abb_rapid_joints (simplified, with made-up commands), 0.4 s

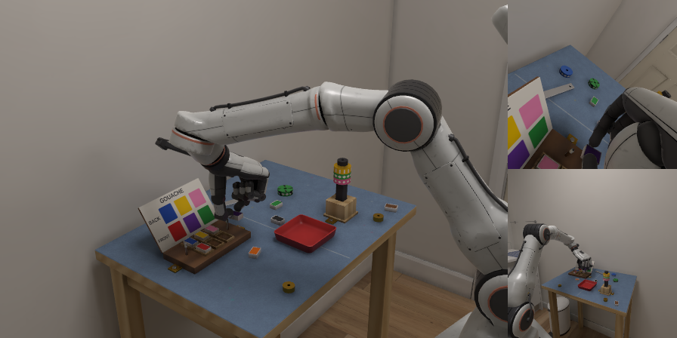R joints -29 28 78 -69 104 80, 644 170 65, 1 -2 -100, 24 -97 2, 5, tips 25 46 155, 26 81 157, 9 64 89, -14 60 79, -31 60 72. Torso joints 340. Camera -340 874 739, 72 -56 -42, -62 -78 -3
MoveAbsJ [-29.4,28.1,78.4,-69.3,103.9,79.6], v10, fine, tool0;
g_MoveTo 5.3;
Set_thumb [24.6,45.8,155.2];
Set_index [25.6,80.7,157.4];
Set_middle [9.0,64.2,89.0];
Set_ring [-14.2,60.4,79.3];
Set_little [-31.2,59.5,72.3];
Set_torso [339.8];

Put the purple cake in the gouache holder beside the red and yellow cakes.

MoveAbsJ [-34.4,33.9,71.4,-70.0,110.3,81.2], v200, fine, tool0;
g_MoveTo 0.0;
Set_thumb [25.1,52.1,152.2];
Set_index [27.0,74.0,154.4];
Set_middle [9.0,64.3,88.9];
Set_ring [-14.3,60.8,78.9];
Set_little [-30.6,59.5,72.4];
